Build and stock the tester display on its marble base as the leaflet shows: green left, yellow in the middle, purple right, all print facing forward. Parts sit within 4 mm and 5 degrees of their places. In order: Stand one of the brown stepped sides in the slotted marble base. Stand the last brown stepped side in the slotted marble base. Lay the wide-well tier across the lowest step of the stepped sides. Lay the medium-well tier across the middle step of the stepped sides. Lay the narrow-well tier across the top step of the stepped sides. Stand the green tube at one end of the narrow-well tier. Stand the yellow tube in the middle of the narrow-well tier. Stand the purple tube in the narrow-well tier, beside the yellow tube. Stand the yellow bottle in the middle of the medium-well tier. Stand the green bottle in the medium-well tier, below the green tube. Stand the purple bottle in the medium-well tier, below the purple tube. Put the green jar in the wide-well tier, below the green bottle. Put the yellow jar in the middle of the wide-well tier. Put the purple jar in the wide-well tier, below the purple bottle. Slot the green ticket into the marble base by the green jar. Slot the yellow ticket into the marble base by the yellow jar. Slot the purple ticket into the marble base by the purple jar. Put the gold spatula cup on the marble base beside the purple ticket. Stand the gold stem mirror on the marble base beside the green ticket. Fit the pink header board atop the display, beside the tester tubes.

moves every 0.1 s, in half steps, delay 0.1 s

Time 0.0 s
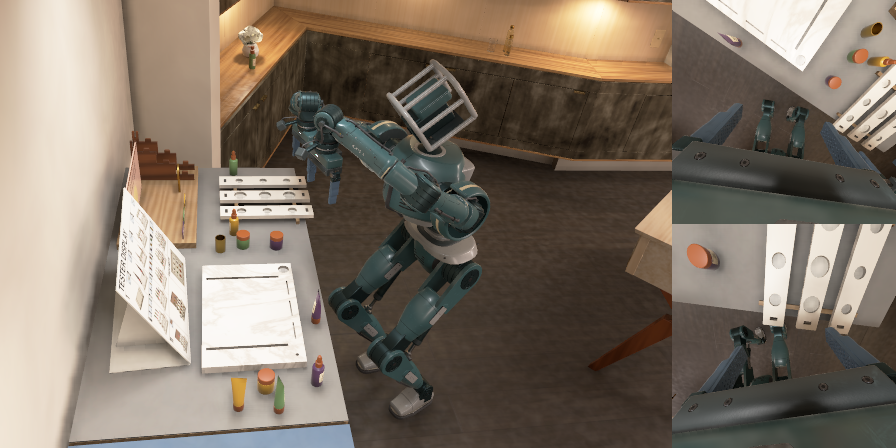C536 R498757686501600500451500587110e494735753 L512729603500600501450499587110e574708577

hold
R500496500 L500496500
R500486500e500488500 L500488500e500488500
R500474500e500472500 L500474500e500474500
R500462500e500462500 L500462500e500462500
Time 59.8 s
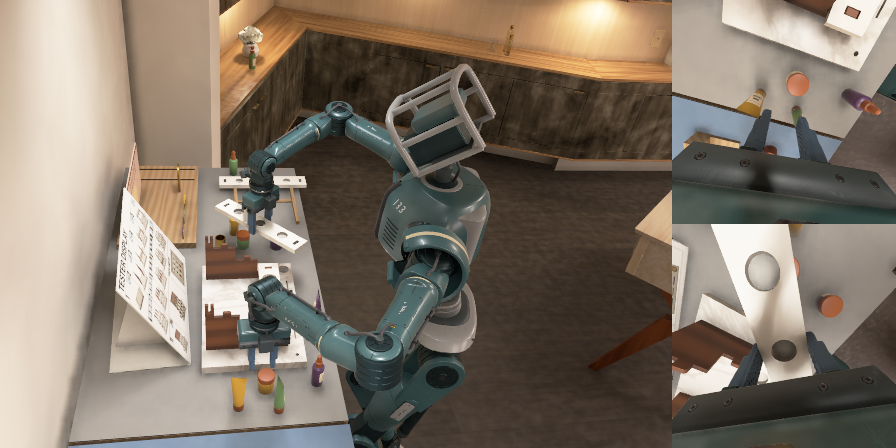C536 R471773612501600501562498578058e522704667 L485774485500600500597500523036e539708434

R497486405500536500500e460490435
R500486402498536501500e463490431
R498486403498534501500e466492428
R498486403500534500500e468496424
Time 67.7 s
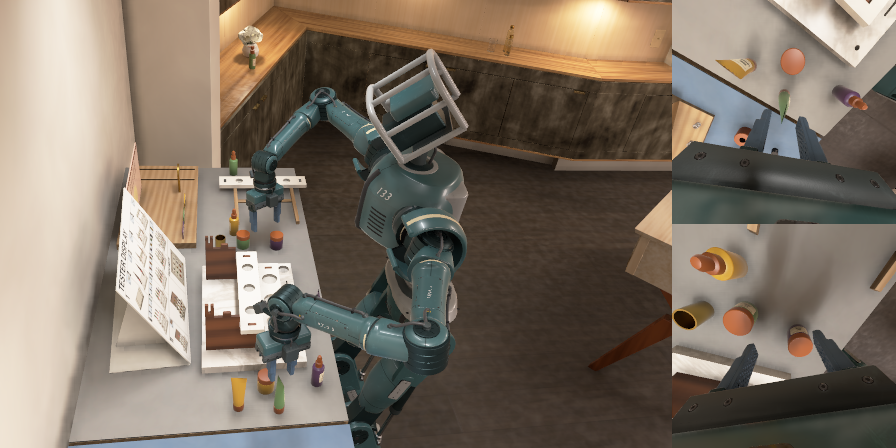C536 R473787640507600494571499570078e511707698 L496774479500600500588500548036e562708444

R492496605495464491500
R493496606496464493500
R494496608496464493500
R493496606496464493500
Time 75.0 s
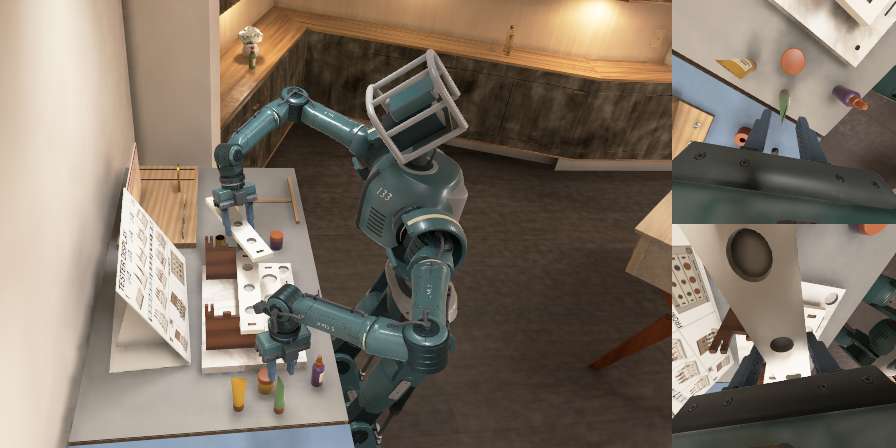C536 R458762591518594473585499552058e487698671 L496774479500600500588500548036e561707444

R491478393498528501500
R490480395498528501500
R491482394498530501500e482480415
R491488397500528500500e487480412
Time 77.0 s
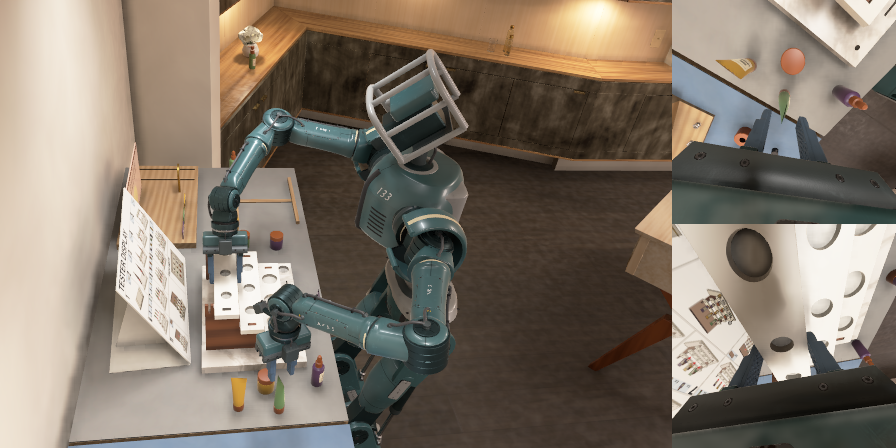C536 R454771549505595468599500516058e478699634 L496774479500600500588500548036e562707444

hold
R500506500
R500514500
hold
R500504500500500500514
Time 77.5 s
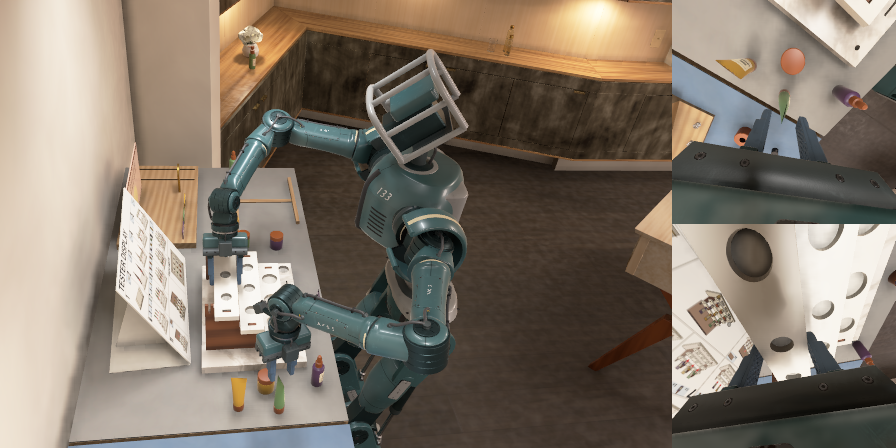C536 R454772549505594468599500516058e477700634 L496774479500600500588500548036e562707444

hold
hold
hold
hold
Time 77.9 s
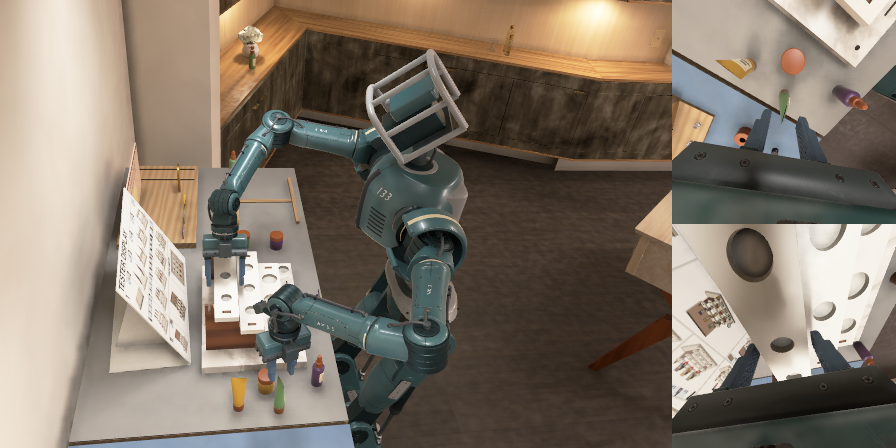C536 R454773549505594468599500516072e477701634 L496774479500600500588500548036e562707444

hold
L500518500500502500500
L502536499500504500500
L502548499500506500500
L502550499500506500500
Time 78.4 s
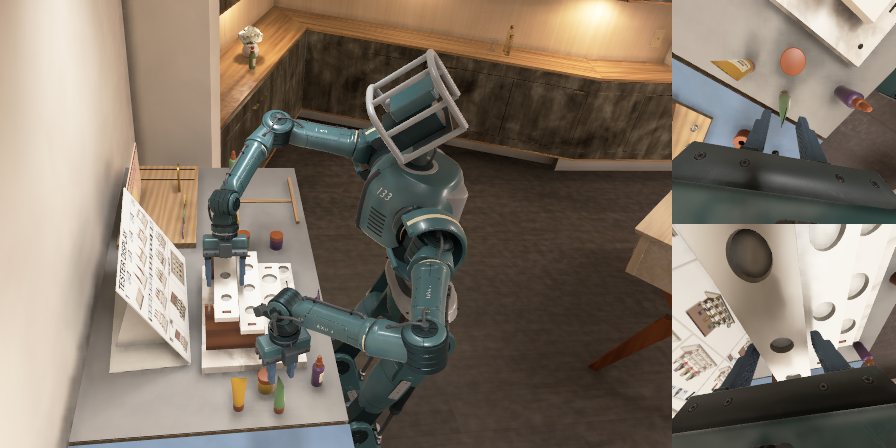C536 R454773549505594468599500516072e477701634 L496778479500600500588500547036e561708444

L502542499
L500532500
L500516500
hold
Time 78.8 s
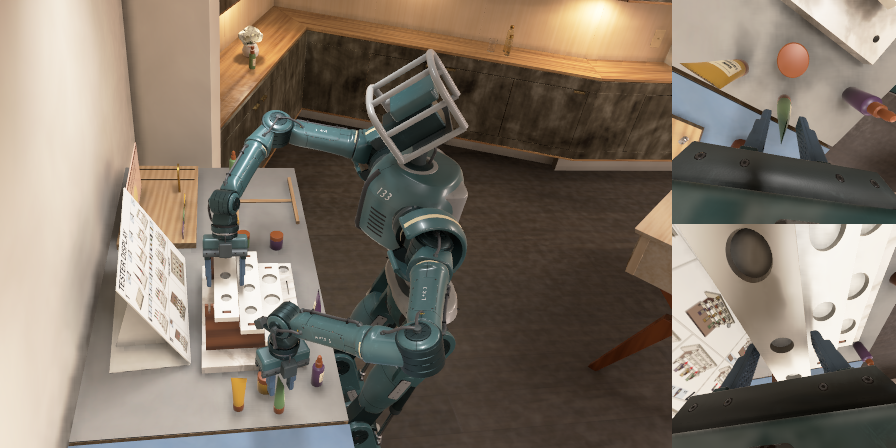C536 R454773549505595468599500516072e477701634 L496787479500600500589500545036e559710445

L500500500
L500500500500500500464
hold
hold
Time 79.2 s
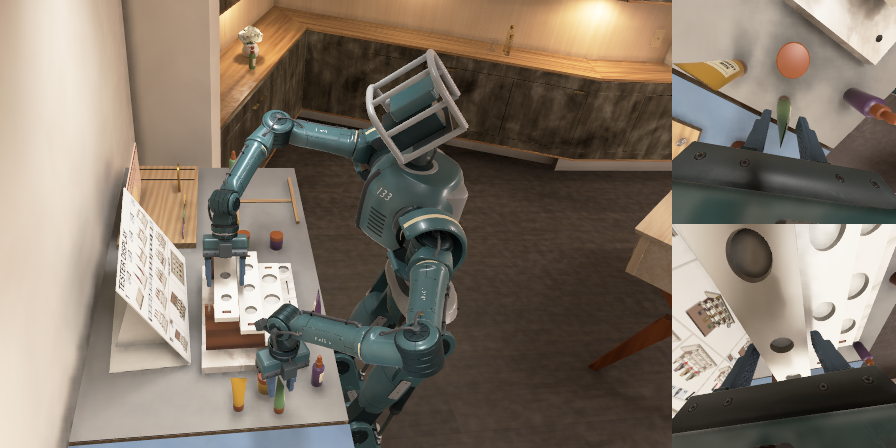C536 R454773549505594468599500516072e477701634 L496788479500600500589500545033e559710445

hold
hold
hold
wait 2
L500488500
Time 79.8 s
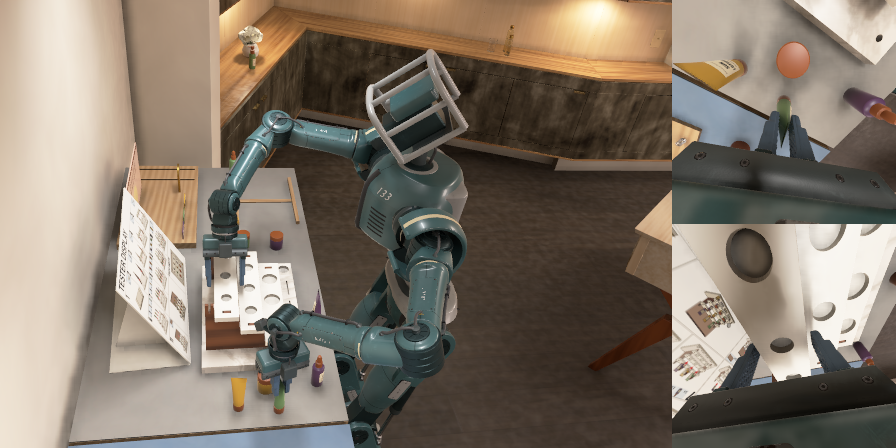C536 R454773549505594468599500516072e477701634 L496788479500600500589500545015e559710445

L500478500
L501474502
L501476502
L500486500
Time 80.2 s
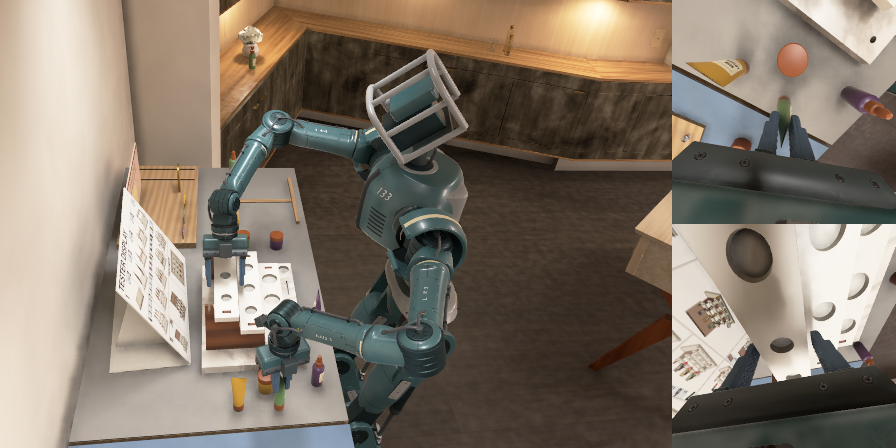C536 R454773549505594468599500516072e477701634 L496784479500600500589500545015e560710444

hold
hold
L500500500
R500496500
R500470500e503480501
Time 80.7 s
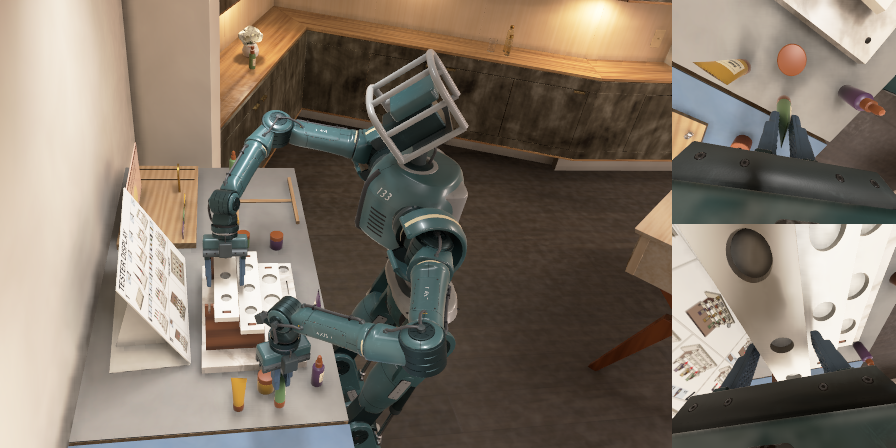C536 R454773549505594468599500516072e477701634 L496782479500600500589500545015e561709444

R501446502e505464502
R507444501502494499500e506468504
R516460501502486499464
R521476501503476501500
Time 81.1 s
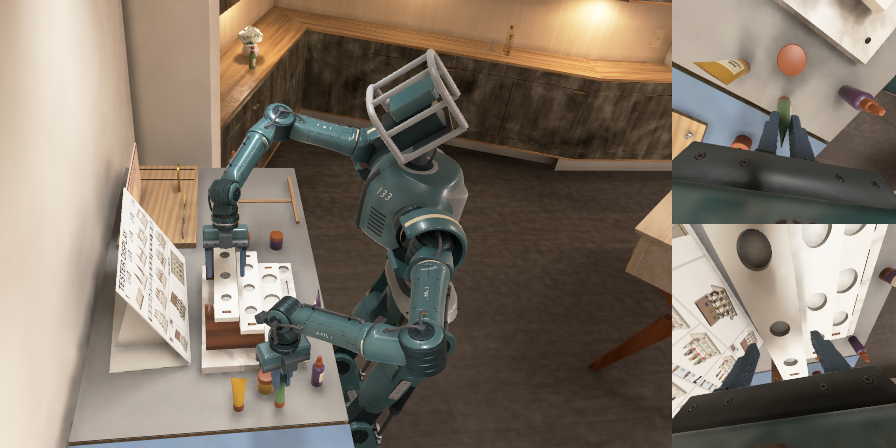C536 R455764549506595468598500518072e478695635 L496782479500600500589500545015e561709444

R524492503504468503500
R527498504504462503500
R527502504504462500500
R527504504504462500500
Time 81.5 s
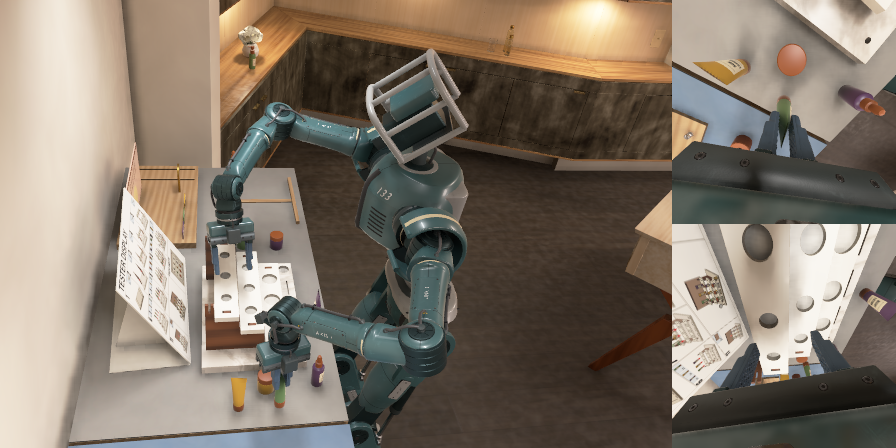C536 R459761550511595472592500539072e478695634 L496782479500600500589500545015e561709444

R526504503504462503500
R526502503504462503500
R527502504504462503500e501498488
R527502504504462503500e502496490
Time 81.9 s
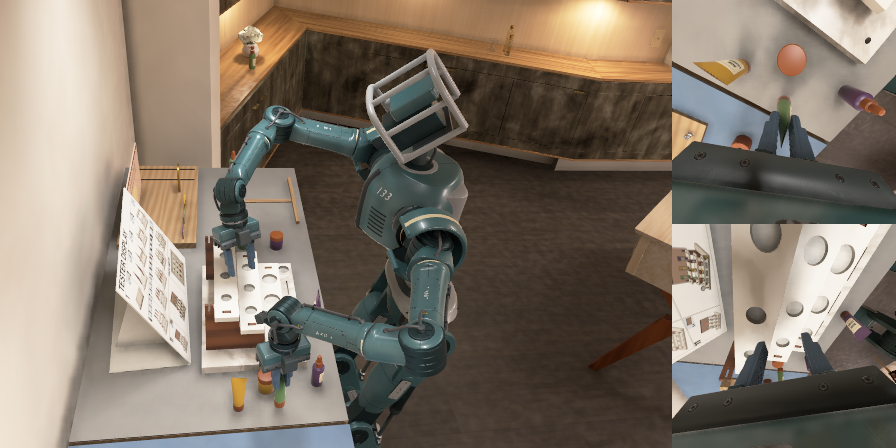C536 R465762551518596479578499563043e478697632 L496782479500600500589500545015e561709444

R527502504504464503500e501498488
R527502504502464504500e500500491
R527502504502462504500e500500491
R527502504502462504500
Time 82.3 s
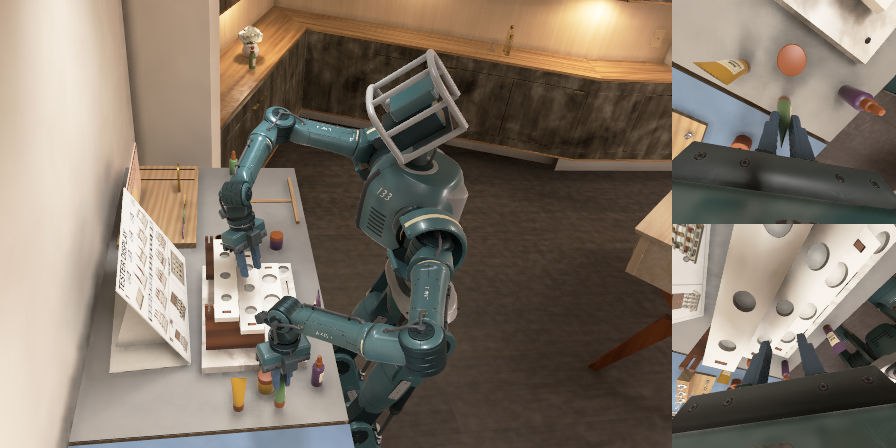C536 R471762551520597487558499582036e478696630 L496782479500600500589500545015e561709444

R527502504502462504500
R525504505502464504500
R527504504502464504500
R527504504502462504500
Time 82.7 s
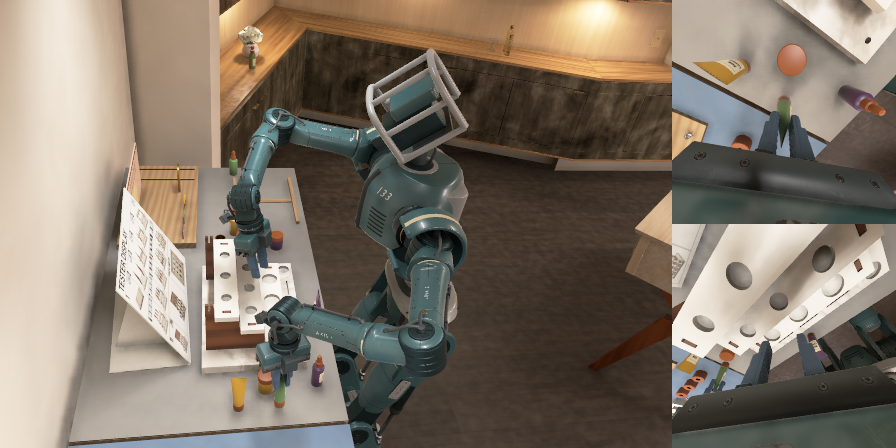C536 R476763552521598494532499595036e478696628 L496782479500600500589500545015e561709444

R527502504502462504500
R527504504500464504500e503492487
R529504503500462504500
R528504502500462504500
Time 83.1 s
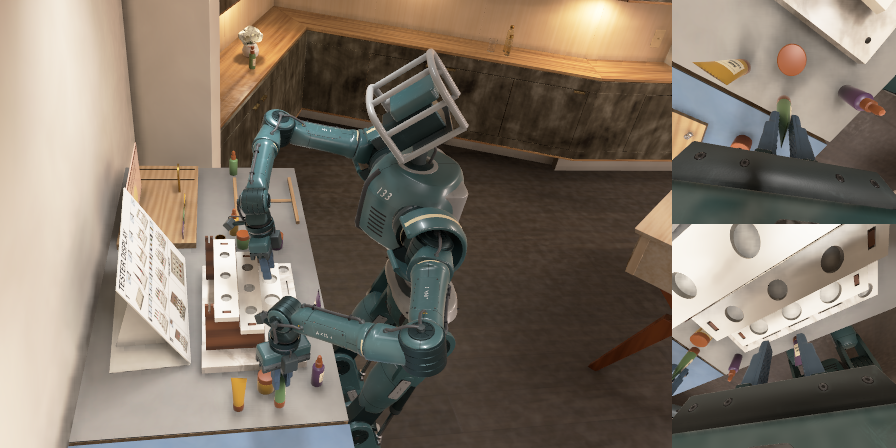C536 R482763553519598500505499600036e479696626 L496782479500600500589500545015e561709444

R528506502500464504500 L499494503
R527508504500464504500 L491474513500502500500
R527508504499462503500 L482450527498504501500
R527508504497462504500 L470430542499506503500
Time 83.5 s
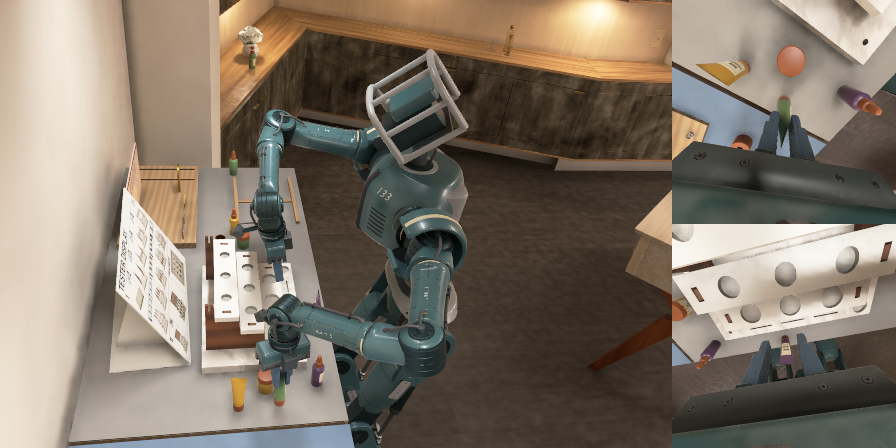C536 R488765554515599505477498597036e479696625 L495780480500600500590500544015e560709444

R526510503497462504500 L460420554499508503500
R526510503498464505500 L456420563499510503500
R526510503497464504500e502496490 L453428566499512503500e433460527
R528510502497462504500 L450432570499512503500
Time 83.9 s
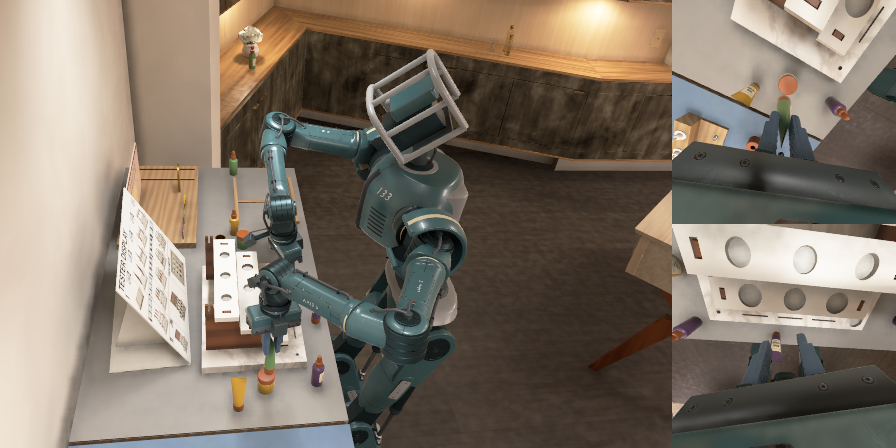C536 R494766554510599507451499587036e479697623 L488764491498600499592502539015e550704447

R526510503497462504500 L448436574499512503500
R525512501497464504500 L447440576499512503500
R525512501496464502500 L445444577500512504500
R526510503496462502500 L442454581498514505500e431466559
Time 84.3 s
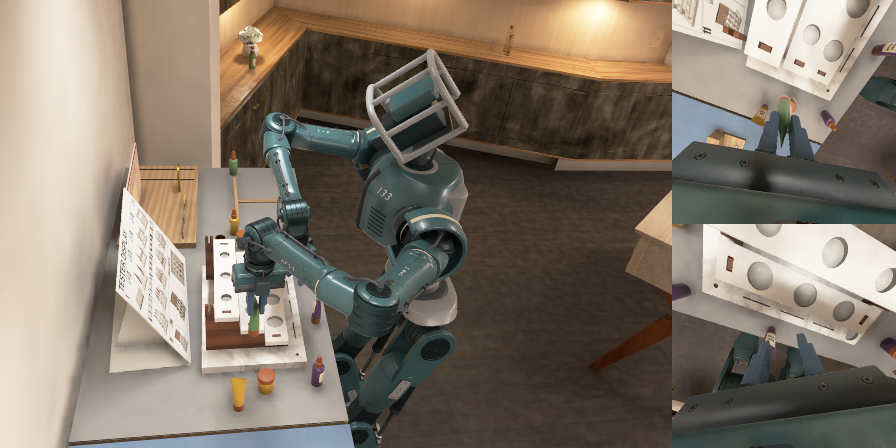C536 R499769555506600508429499570036e479697621 L477750506496600498595504530015e534695456

R526510503496462502500 L440466584498514505500e431472566
R525510501496464502500 L439482587500516504500e434482569
R524510499496464502500 L442498581500514504500
R522510500496462502500 L464522552500508504500
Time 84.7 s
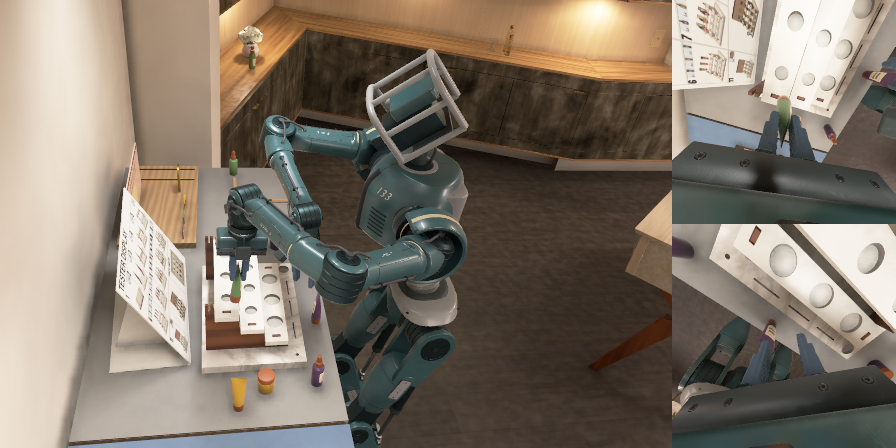C536 R505771555503600506412499548036e479698620 L464742524493600498598507520015e519690470

R523510502496462502500 L484538522
R524510499496464502500 L497532504
R524510499496464500500e503498492
R525510501496462500500e500502496 L500502500
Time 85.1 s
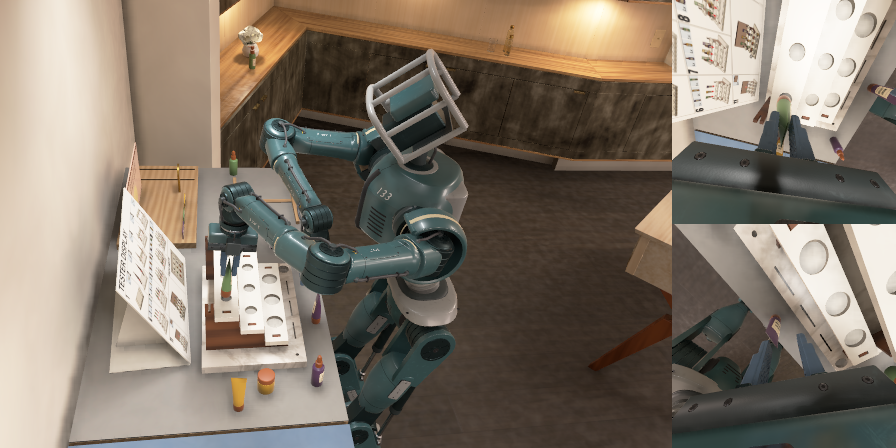C536 R510773555500600504402499522036e479699619 L459748532491600498598509516015e513692476

R523508502496466500500e500504496
R513504500496478500500
R505502502
R500500500500500500500
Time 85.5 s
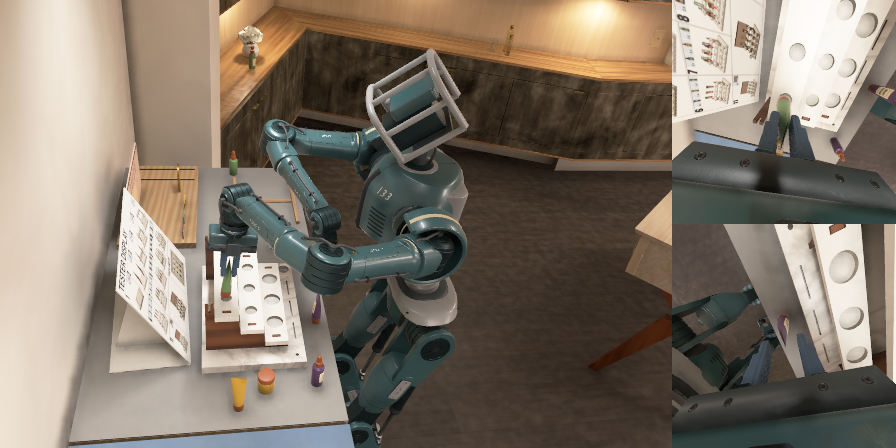C536 R514775555500600501400500498036e479700618 L459748532491600498598509516015e513692476

R500500500
L500502500
L500510500500502500500
L500518500
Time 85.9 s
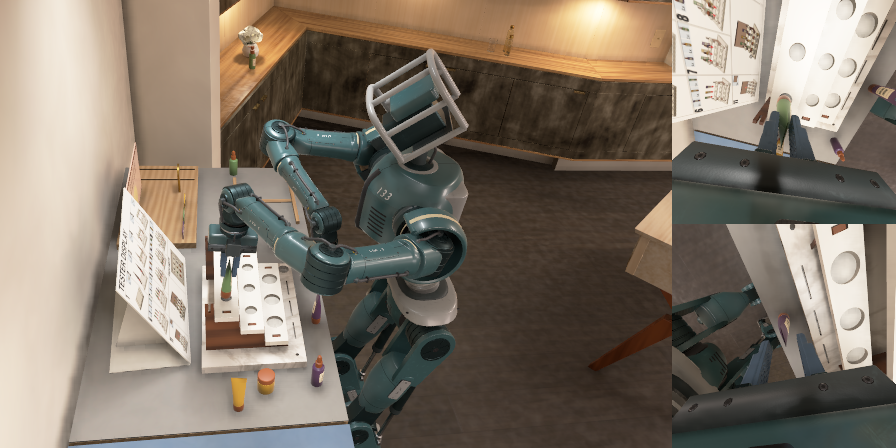C536 R514775555500600501400500498036e479700618 L459748532491600498598509516015e513692475

L503516501502502499500
L505508502
L503502501501500497500
L498502501501500493500
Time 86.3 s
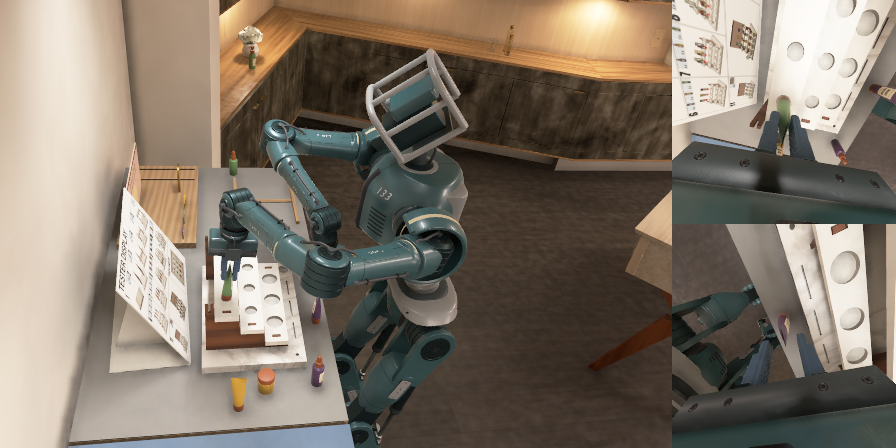C536 R514775555500600501400500498036e479700618 L460751532492600499599508515015e513694475

L493502499501500488500
L490502498502500486500
hold
L497500499
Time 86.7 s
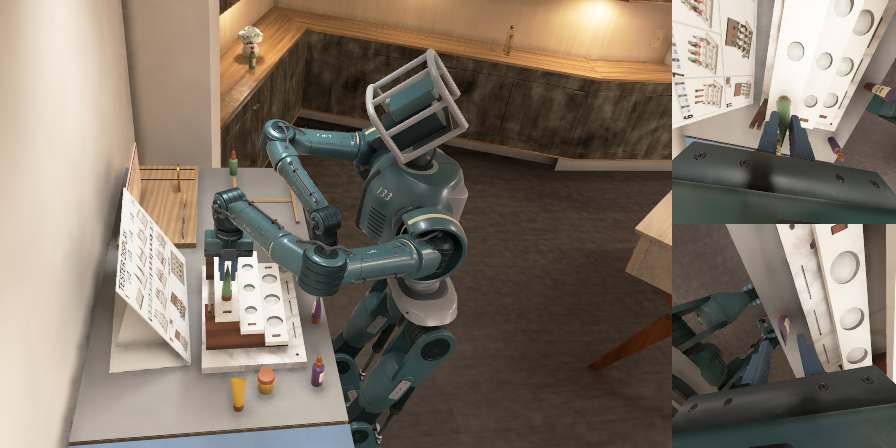C536 R514775555500600501400500498036e479700618 L458752532499600500599501515015e511695477

hold
hold
hold
L500504500
L500508500
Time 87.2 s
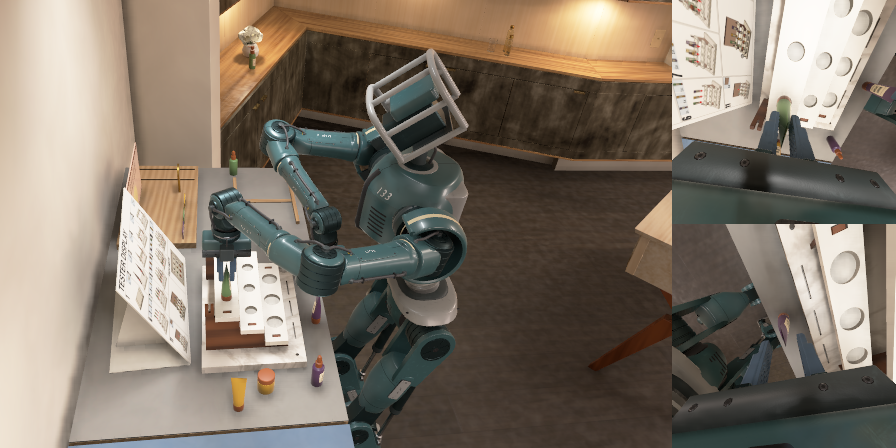C536 R514775555500600501400500498036e479700618 L458752532500600500599500515015e511695478

hold
L502502499501500502515
L502502499501500502513
hold
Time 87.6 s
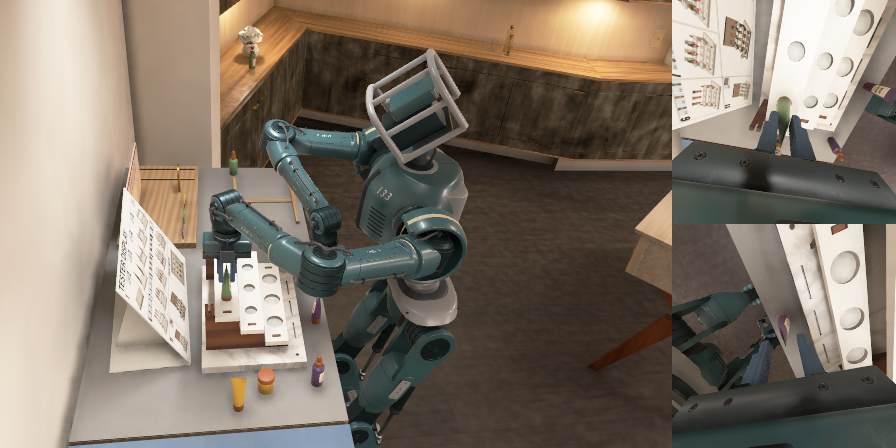C536 R514775555500600501400500498036e479700618 L458753531499600501599501515021e511695477

hold
hold
L500500500
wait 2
L500462500e503478505
L500426500e507464505
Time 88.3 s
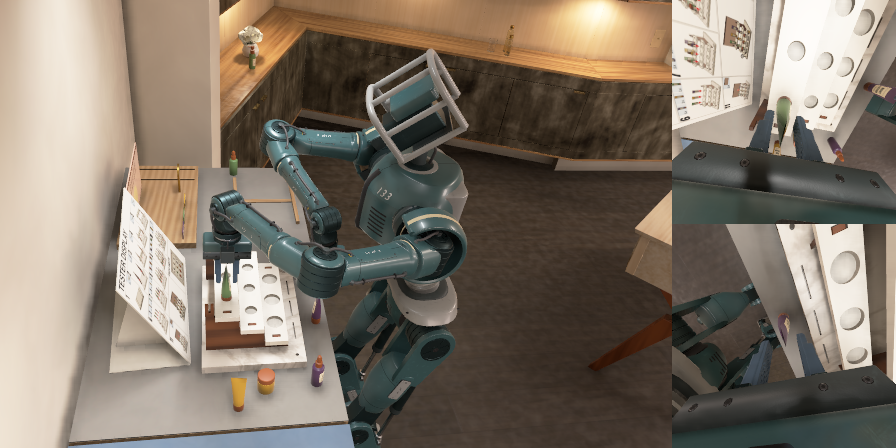C536 R514775555500600501400500498036e479700618 L458753531499600501599501515028e511696477

L503424492500498500500e510464502
L506450481500492500508
L507480470500480500500
L511504463500468500500
